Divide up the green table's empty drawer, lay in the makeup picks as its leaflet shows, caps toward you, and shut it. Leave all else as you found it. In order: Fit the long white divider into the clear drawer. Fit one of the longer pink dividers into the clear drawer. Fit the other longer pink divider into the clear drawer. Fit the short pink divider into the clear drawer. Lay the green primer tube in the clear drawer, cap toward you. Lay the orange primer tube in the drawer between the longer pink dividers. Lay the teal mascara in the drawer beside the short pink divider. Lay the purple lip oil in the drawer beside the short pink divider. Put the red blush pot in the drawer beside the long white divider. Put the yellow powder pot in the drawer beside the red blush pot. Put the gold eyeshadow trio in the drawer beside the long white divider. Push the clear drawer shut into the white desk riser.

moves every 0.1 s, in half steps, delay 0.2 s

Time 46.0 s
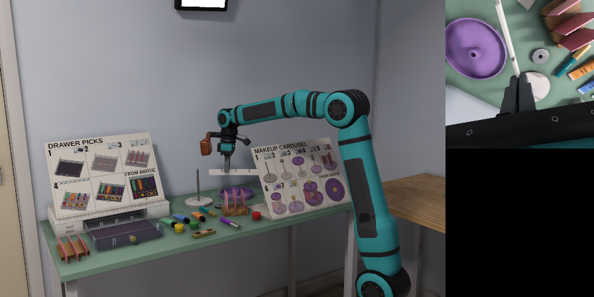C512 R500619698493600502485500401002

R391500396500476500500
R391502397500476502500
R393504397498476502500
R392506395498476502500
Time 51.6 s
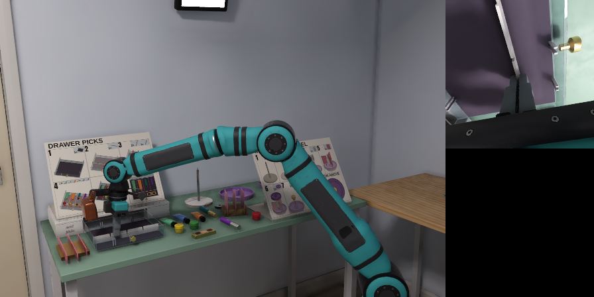C512 R402650606490599494548500412005

hold
hold
hold
R502474501
R502448501
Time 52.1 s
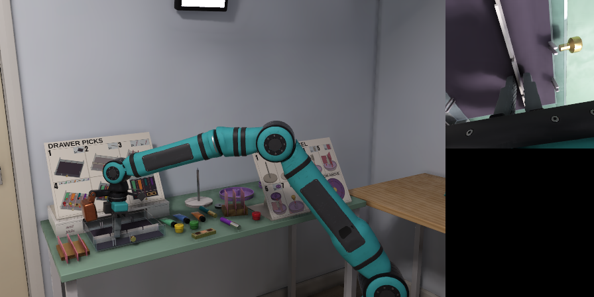C512 R402650606491599495547500412013

R501420498500502500500
R497406494499508502500
R477412474498532508500
R458428455495556513500
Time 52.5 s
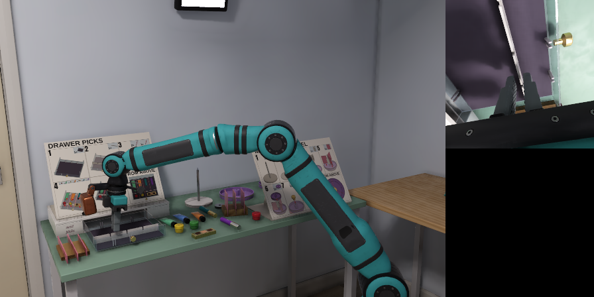C512 R402642606491599495547500412013

R444450440495574520500
R437466434496582522509
R434476434498586524500
R434480434501588524500
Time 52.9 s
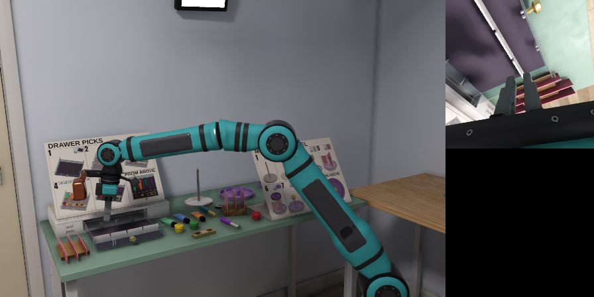C512 R395632599483598497519500402013

R435482435504588524500
R437484434507588523500
R438484436509588522500
R439484437512586521500
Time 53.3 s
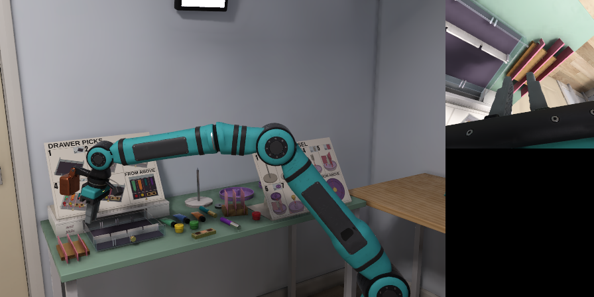C512 R384629589472596509471500404022

R442482440515584520500
R448484444516580516500
R457486453515568514500
R469488463512552511500
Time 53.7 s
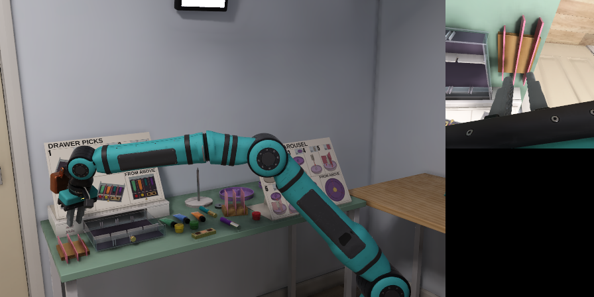C512 R374627579471591529431501428022

R483490479508532506500
hold
hold
hold
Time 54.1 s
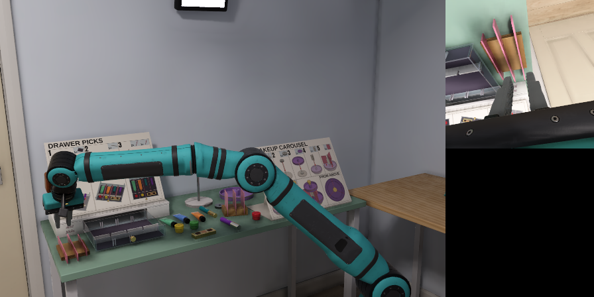C512 R369626573476588542414500450022

hold
hold
R492516514
R483536530500502500500
R473564547
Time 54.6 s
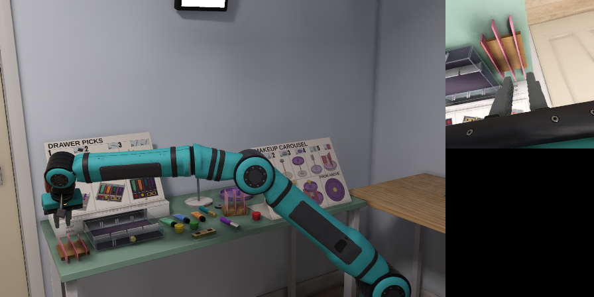C512 R369626573476587543413500451022

R470582554
R475588550
R480586539499500502500
R489574524
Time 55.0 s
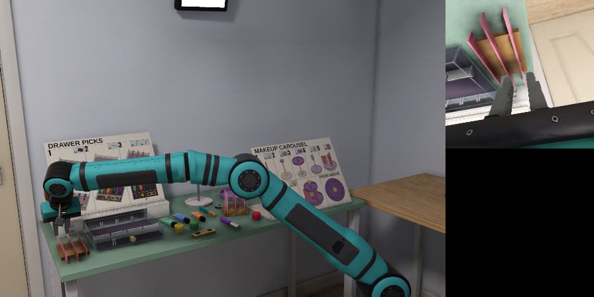C512 R364636580477587543412501452022

R495558513
R500534504
hold
hold
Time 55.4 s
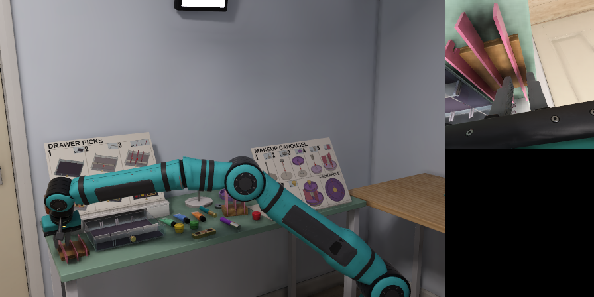C512 R362648584477588542412500452022

hold
hold
R502496501500500500478
hold
hold
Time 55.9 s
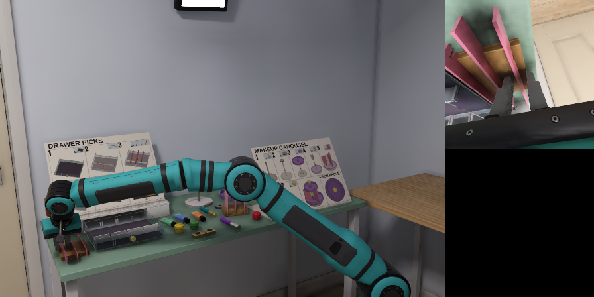C512 R362650584477587542412500452022

hold
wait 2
R503474499
R506450501
R517420511
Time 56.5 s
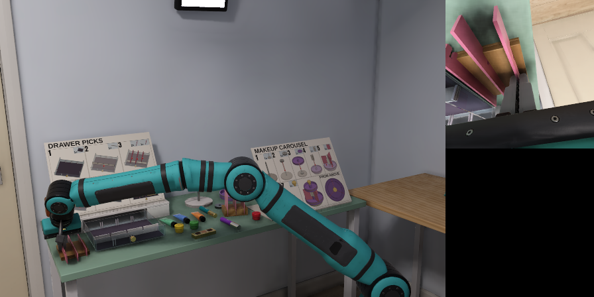C512 R362650584477588542412500452002

R531404526
R556410552
R578430573502502501500
R595458589
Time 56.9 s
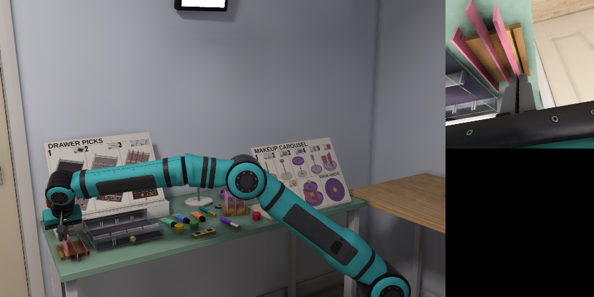C512 R364640586477587542412500452002

R603482595
R603500595504500502500
R597510589505500503500
R581514573507500504500
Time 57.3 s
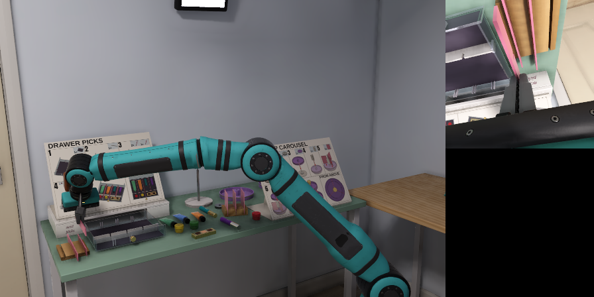C512 R377632598476587543412500452002

R561516556
R538512534
hold
R509498505502500501500
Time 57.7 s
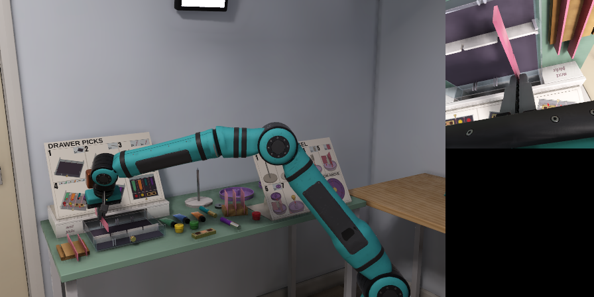C512 R390634611475585546412500452002

hold
hold
hold
R504504502
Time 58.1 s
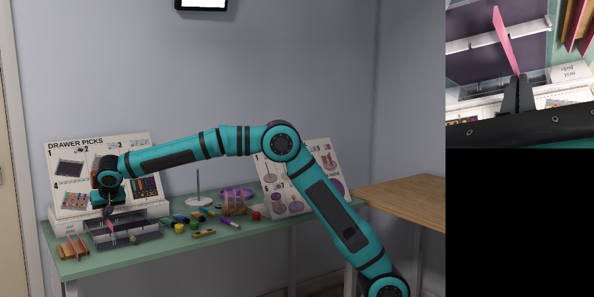C512 R392636613475585546412500452002

R504514500
R504520500
R503518499
R505512496
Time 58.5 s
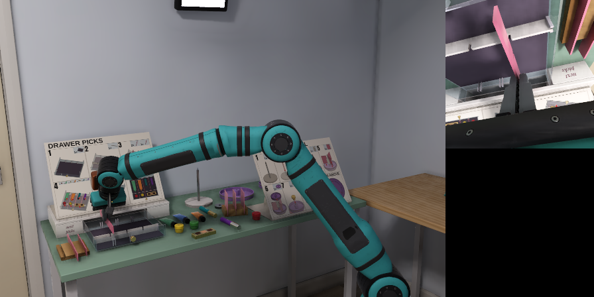C512 R392637613475585546412500452002

R506506494
R506502494
R505502496
R503506499
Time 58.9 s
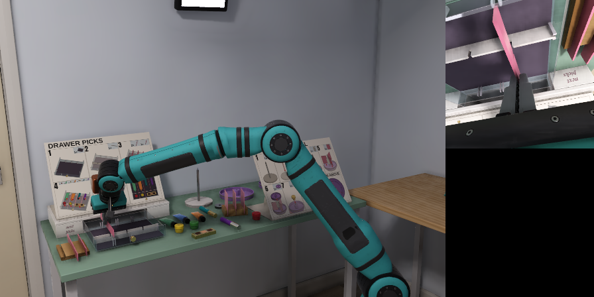C512 R393640612475585547412500452002

R502512501
R502518501498500499500
R501522503496500498500
R501526503495500497500
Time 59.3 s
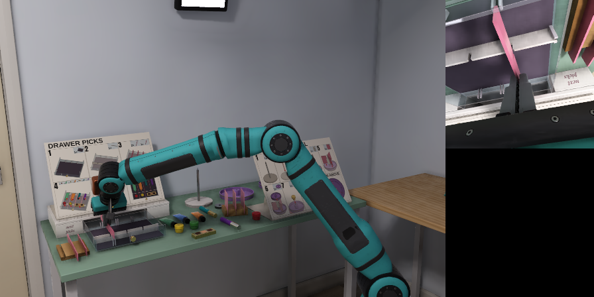C512 R393641612475585546412500452002

R501528503493500496500
R502528501
R502524501
R502514501498500499500
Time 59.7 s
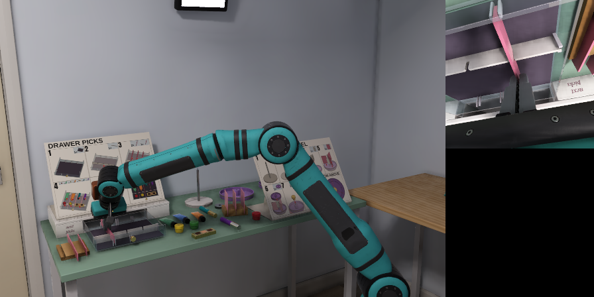C512 R393646613476587544412500452002

R502506501
hold
hold
R502498501500500500511
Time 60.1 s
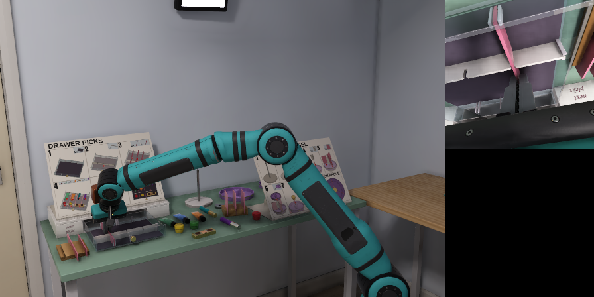C512 R393649613477587543412500452002

hold
hold
R503496499
hold
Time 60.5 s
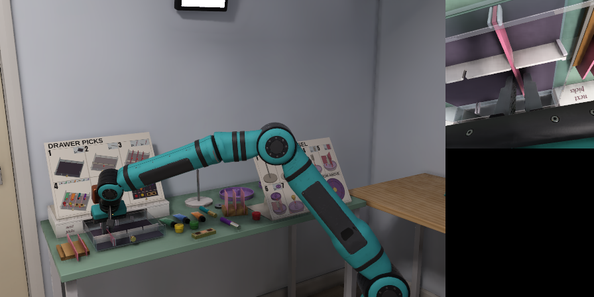C512 R393649613477587543412500452013

hold
R503474499
R503448499
R502422496
R498410487
R479420455
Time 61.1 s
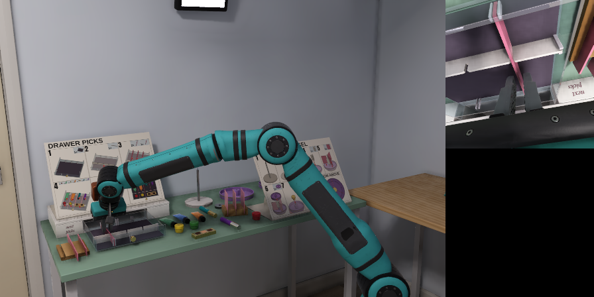C512 R392645613477587543412500452013

R461434417
R448450387
R442456373500500500509
R444462374
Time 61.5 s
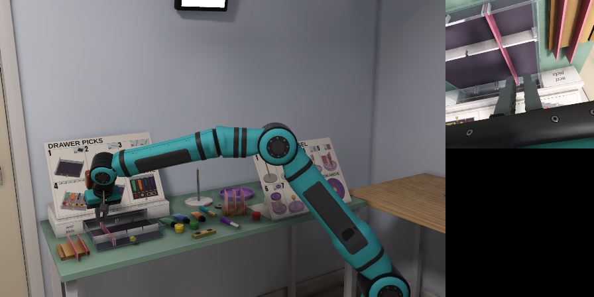C512 R389633605477587543412500452013

R447466380
R454474400
R466480425
R479486455
